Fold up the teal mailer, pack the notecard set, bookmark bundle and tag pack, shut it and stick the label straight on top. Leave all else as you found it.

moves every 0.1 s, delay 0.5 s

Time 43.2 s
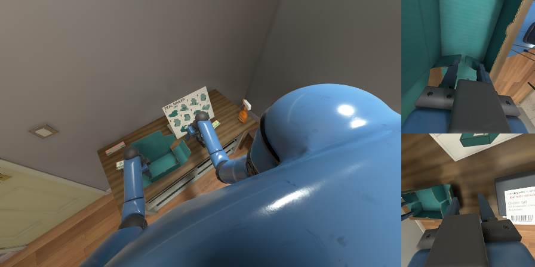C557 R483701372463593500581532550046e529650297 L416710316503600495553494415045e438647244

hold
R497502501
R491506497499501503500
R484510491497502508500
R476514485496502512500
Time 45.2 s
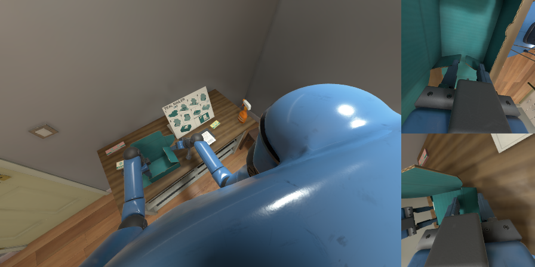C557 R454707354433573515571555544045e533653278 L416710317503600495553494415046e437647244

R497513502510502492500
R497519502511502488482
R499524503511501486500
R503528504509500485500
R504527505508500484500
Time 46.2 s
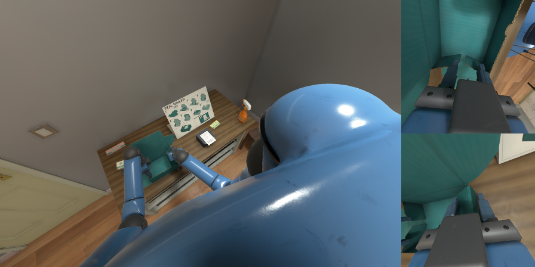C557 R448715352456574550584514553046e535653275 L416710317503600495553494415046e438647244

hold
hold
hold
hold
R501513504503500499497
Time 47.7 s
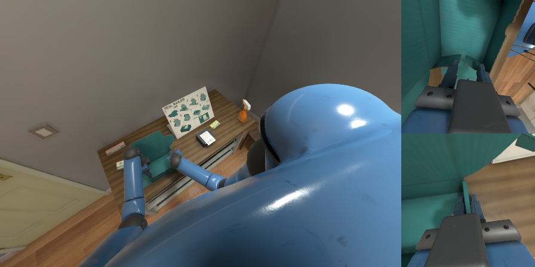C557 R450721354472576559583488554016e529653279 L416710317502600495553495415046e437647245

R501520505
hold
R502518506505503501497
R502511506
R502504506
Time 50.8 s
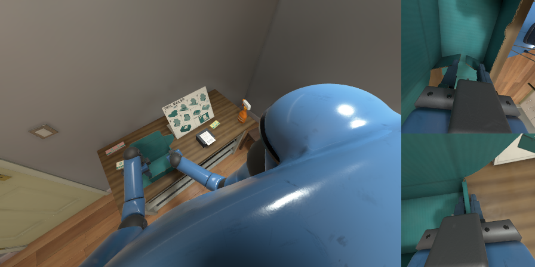C557 R449721354471576558582490556015e529653279 L416710317502600495553495415046e437647244

hold
hold
R499519503504502499511
R499520503
R499520504
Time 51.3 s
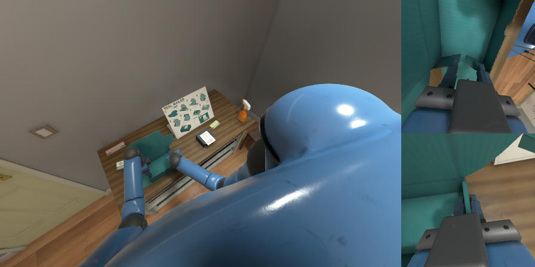C557 R449722355471576558582488556017e528653280 L415710317502600496553495415046e436647245

hold
R500514505
R500508504
R500502505
R499497504
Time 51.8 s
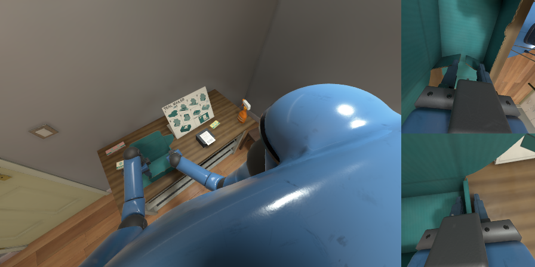C557 R448722354471577557581488557028e528653280 L415710317502600496553495415046e436647245

R499497504
hold
hold
hold
hold
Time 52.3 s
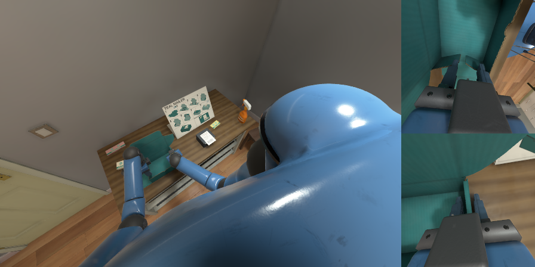C557 R450721354473577558582487556028e529653278 L416710317503600495553494415046e437647244

hold
hold
R499502501
hold
hold
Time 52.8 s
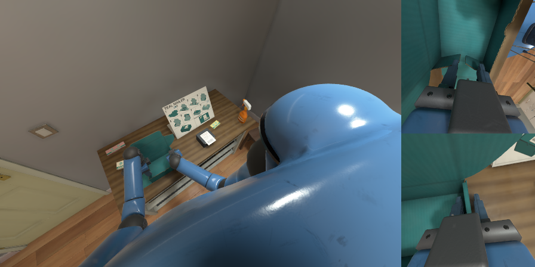C557 R450720354473575561583486554028e530653278 L417710317503600495553494416046e437647244

R499507502499500500483 L498502499
R500511502 L498492499501500500500
R500510502500500500500 L495486497501496500500
L492485495501491500500
R501509503 L489492493500486500500
L487498491499483500500
R501509503502500499493 L486501490500482500500
L486502490500482500500
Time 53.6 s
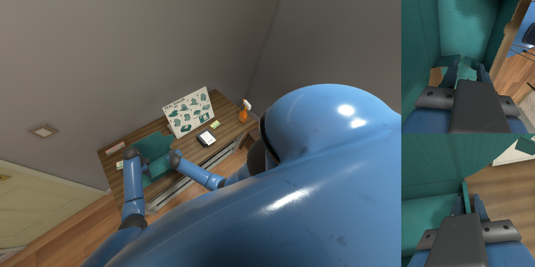C557 R450721354473575560583486554024e530653278 L417709316503600495553494416046e438648243

R501509503503500499504 L486502490500482500500
L487503489499482499500
L487503490499482499500
L486504491500482500500
L486506493500482500500
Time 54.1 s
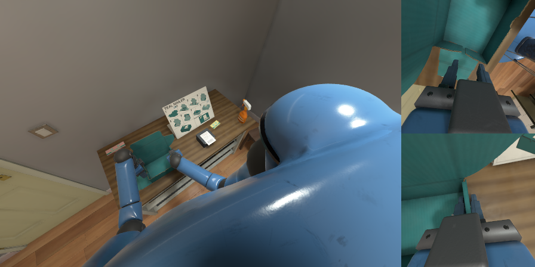C557 R450721354472576559583488555016e530653278 L411704311504600497573495432046e437649239

L486508494500482500500
L487510495499482500500
L487512496499482500500
L487513498500482500500
L487513498500481500500
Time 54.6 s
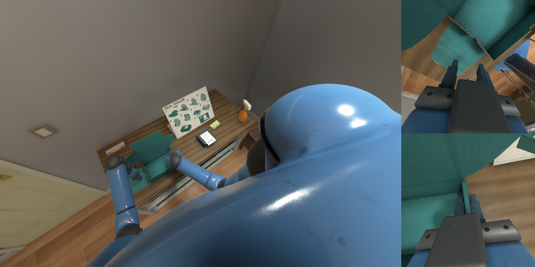C557 R450721354472576559583488555016e530653278 L404705305506600498592494461046e436650235

L487513498500482500500
L487513498500482500500
L487514498500482500500
L487514498500482500500
L487513498500482499500
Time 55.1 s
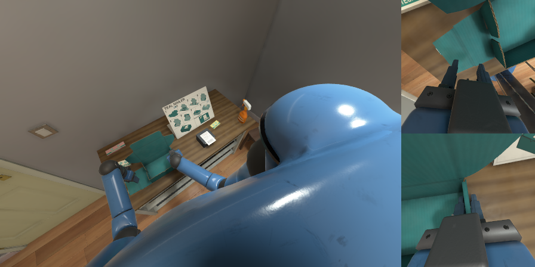C557 R450721354472576559583488555016e530653278 L397710302506600500600494495046e435650234

L487513497500482499500
L488512498500484500500
L490511498499486500500
L493506499499491500500
hold
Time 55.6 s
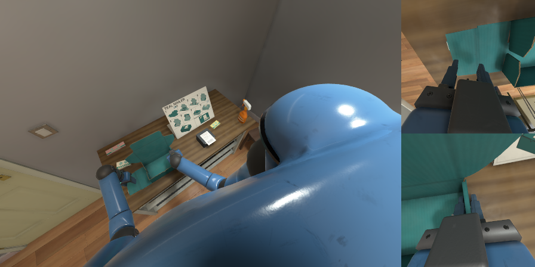C557 R450721354472576559583488555016e530653278 L390717300506600503595494530046e432649234

L499501502
hold
L500502501
L500508502
L500513503500500500500
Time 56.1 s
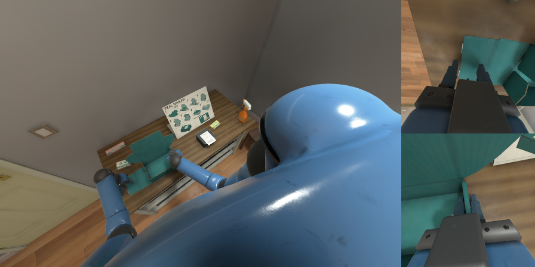C557 R450721354472576559583488555016e530653278 L385722298506600504583493555046e430649235

L502509504
L504504505
L504501505
L503500504
L503493504
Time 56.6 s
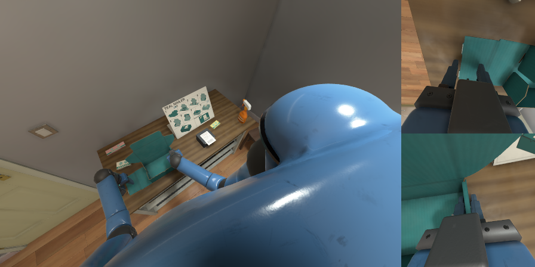C557 R450721354472576559583488555016e530653278 L385724299506600504583493555046e430648235

L505486504
L508480506
L511479509
L515481512
L518484514
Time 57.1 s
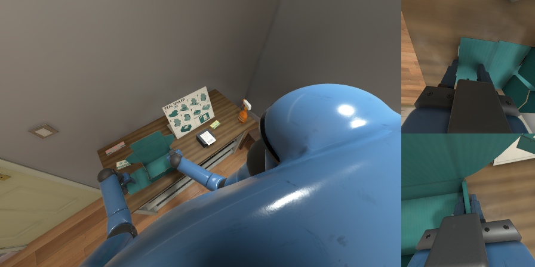C557 R450721354472576559583488555016e530653278 L386726300505600504583494555047e430648236

L520489515
L517494513502500497500
L502497503504500494500
L486498492506501491500
L476508485507501489500
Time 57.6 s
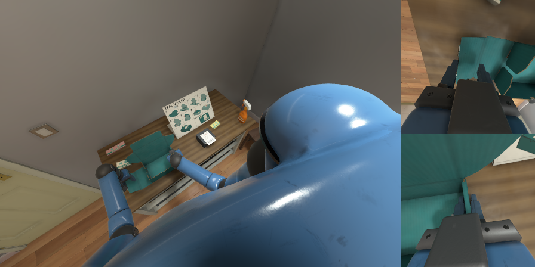C557 R450721354472576559583488555016e530653278 L390715302504600503583495555048e432649236

L474520484507500488500
L482525490507500490500
L494522499505500492500
L506509506503500496500
L513496510
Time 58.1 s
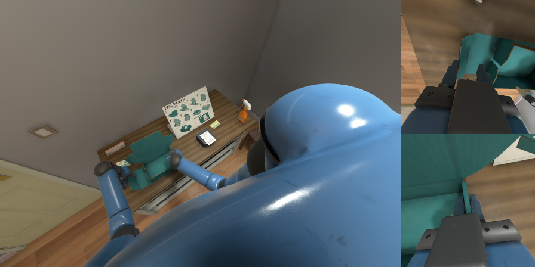C557 R450721354472576559583488555016e530653278 L393710304511599508583486555046e432649234

L515489511
L514488510
L509493507499500499460
L503499504499500499460
L500501503500500499460
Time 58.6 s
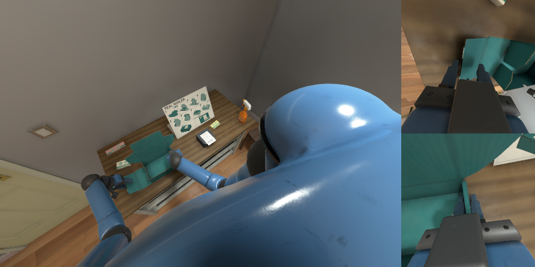C557 R450721354472576559583488555016e531653278 L387719300527594518579467552046e426648234

L500501502500500500460
L499501501500500500500
hold
hold
hold
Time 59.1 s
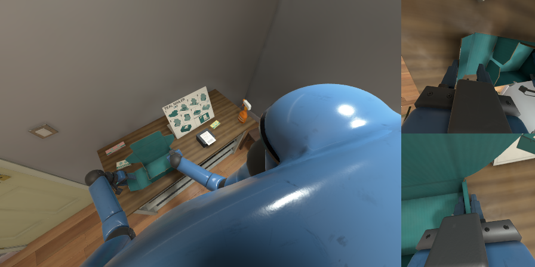C557 R450721354472576559583488555016e530653278 L392714304527595518579468552039e429649234

L500497502498500502500
L503489504496500506500
L507481507494500509500
L511477510493500510500
L515477513493501510500
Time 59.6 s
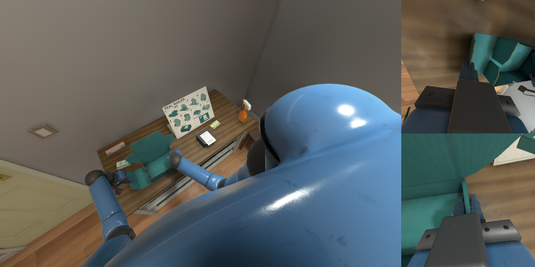C557 R450721354472576559583488555016e530653278 L392714304527594519579467552002e429649234

L518479515493501510500
L521483516493501510500
L522487517493500510500
L522491517494501508500
L519495515495501507500
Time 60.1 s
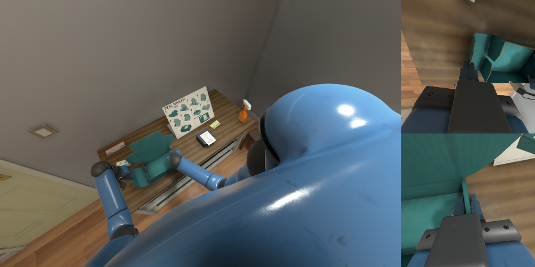C557 R450721354471576559583488555016e530653278 L397705306513599509582484555002e432649235

L512498510497500504512
L505499505499500501500
hold
hold
hold
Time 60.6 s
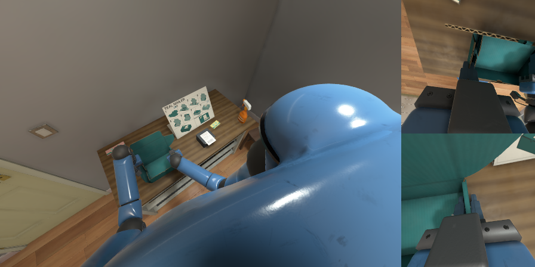C557 R450721354471576559583488555016e530653278 L408697314494600496583507555001e437648241

hold
L495500499501500499532
L489496495503500498500
L480493490507500496500
L471492486510500494500
